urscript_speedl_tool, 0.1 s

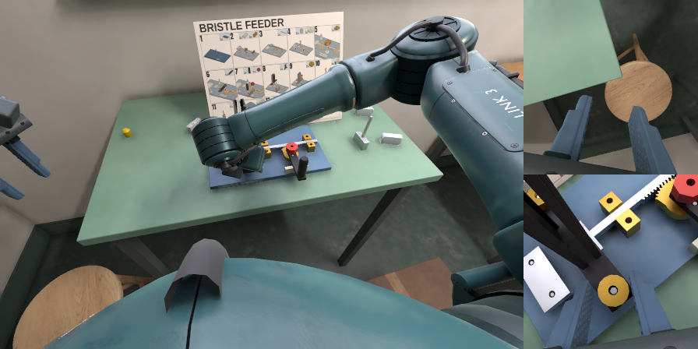R -36 400 377, 15 81 57, 96 1 -27, 35. L -371 280 223, 0 100 0, -32 0 -95, 36. Base. Head -12 50. Camera 1261, 0 77 64, 100 0 0

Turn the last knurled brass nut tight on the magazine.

speedl(in_tool([0.001, -0.002, -0.004, 0.84, 0.01, -1.17]), a=5) # right
rq_move(174) # right
speedl(in_tool([0.000, 0.000, 0.000, 0.00, 0.00, 0.00]), a=5) # left
rq_move(172) # left
set_base([0.000, 0.000, 0.00])
set_head([0.00, 0.00])
